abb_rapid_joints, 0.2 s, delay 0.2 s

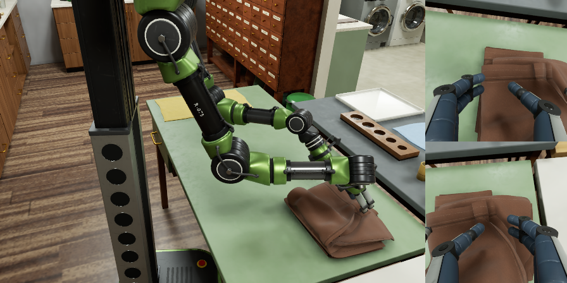R joints 10 18 77 48 -92 55, 650 -208 926, 45 14 -88, 30 -95 0, 39, tips 0 -29 145, 12 27 147, -12 28 147. L joints -31 14 83 10 -51 126, 604 -57 924, 44 16 -88, 31 -95 -2, 39, tips 0 29 145, 12 -27 146, -12 -28 147. Torso joints 733. Base. Camera 136 -1063 1687, 5 85 -52, 100 -6 0
T_ROB_R: MoveAbsJ [9.9,18.0,77.4,47.5,-92.1,55.4], vmax, fine, tool0;
T_ROB_R: g_MoveTo 38.9;
T_ROB_R: Set_thumb [0.0,-28.7,145.3];
T_ROB_R: Set_index [11.5,27.0,146.8];
T_ROB_R: Set_middle [-11.5,27.6,146.7];
T_ROB_L: MoveAbsJ [-31.5,13.8,83.2,9.9,-51.3,126.1], vmax, fine, tool0;
T_ROB_L: g_MoveTo 39.4;
T_ROB_L: Set_thumb [0.0,29.0,145.1];
T_ROB_L: Set_index [11.5,-27.3,146.5];
T_ROB_L: Set_middle [-11.5,-27.7,146.7];
Set_torso [732.8];
Set_base [0.0,0.0,0.0];

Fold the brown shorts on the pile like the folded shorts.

T_ROB_R: MoveAbsJ [10.6,19.2,74.7,47.5,-91.7,54.6], vmax, fine, tool0;
T_ROB_R: g_MoveTo 36.7;
T_ROB_R: Set_thumb [0.0,-26.5,145.0];
T_ROB_R: Set_index [11.5,25.6,146.3];
T_ROB_R: Set_middle [-11.5,25.7,146.2];
T_ROB_L: MoveAbsJ [-31.1,14.5,81.6,11.5,-51.6,125.9], vmax, fine, tool0;
T_ROB_L: g_MoveTo 39.9;
T_ROB_L: Set_thumb [0.0,29.1,145.2];
T_ROB_L: Set_index [11.5,-27.6,146.7];
T_ROB_L: Set_middle [-11.5,-28.2,146.8];
Set_base [0.0,0.2,0.0];
